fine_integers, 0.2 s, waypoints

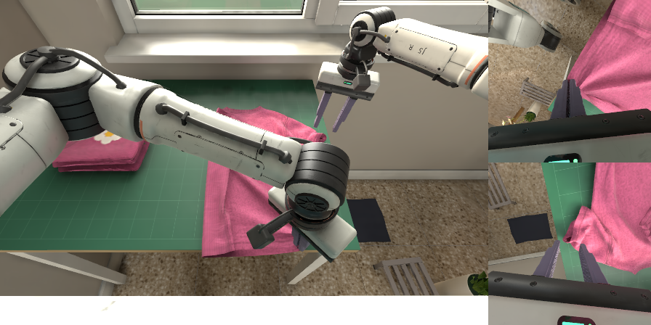R 601 -235 824, -1 4 -100, 31 95 4, 42. L 273 -117 820, 0 -14 -99, 76 64 -9, 3. Base. Head 0 55. Camera 142 0 1292, 57 0 -82, 0 -100 0
60065,-23487,82447,-4935,-30859,-606,4212,27310,-11738,81982,12947,27918,-1948,269,0,0,0,-9,9616

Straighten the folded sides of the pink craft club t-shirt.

60058,-23255,82048,-3052,-31211,-209,4212,27311,-11736,81984,12933,27926,-1961,0,12,0,0,-9,9611
